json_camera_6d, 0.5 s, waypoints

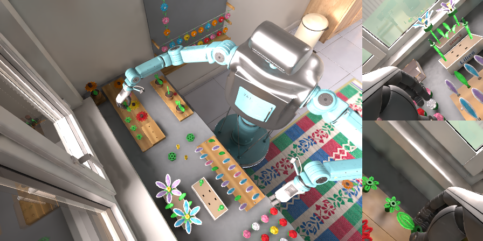R -336 -90 1374, 3 47 88, -83 51 -24, 10, tips 15 32 124, 24 57 126, 6 57 125. L 422 334 990, 3 47 88, 79 -55 26, 28, tips 15 -25 124, 24 -68 126, 6 -68 125. Base. Camera 1248, -3 -47 -88
{"right": {"position": [-0.336, -0.090, 1.374], "rotation": [0.562, 0.722, -0.404, -0.826, 0.509, -0.240], "gripper": 0.010, "thumb": [0.015, 0.032, 0.124], "index": [0.024, 0.057, 0.126], "middle": [0.006, 0.057, 0.125]}, "left": {"position": [0.422, 0.334, 0.990], "rotation": [-0.610, -0.692, 0.387, 0.792, -0.552, 0.261], "gripper": 0.028, "thumb": [0.015, -0.025, 0.124], "index": [0.024, -0.068, 0.126], "middle": [0.006, -0.068, 0.125]}, "base": [0.000, 0.000, 0.000]}

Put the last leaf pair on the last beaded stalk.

{"right": {"position": [-0.240, -0.156, 1.337], "rotation": [0.568, 0.717, -0.403, -0.822, 0.518, -0.237], "gripper": 0.000, "thumb": [0.016, 0.038, 0.123], "index": [0.023, 0.054, 0.125], "middle": [0.007, 0.054, 0.124]}, "left": {"position": [0.421, 0.334, 0.990], "rotation": [-0.601, -0.697, 0.391, 0.798, -0.545, 0.256], "gripper": 0.028, "thumb": [0.015, -0.025, 0.125], "index": [0.024, -0.068, 0.126], "middle": [0.006, -0.069, 0.125]}, "base": [0.000, 0.000, -0.001]}
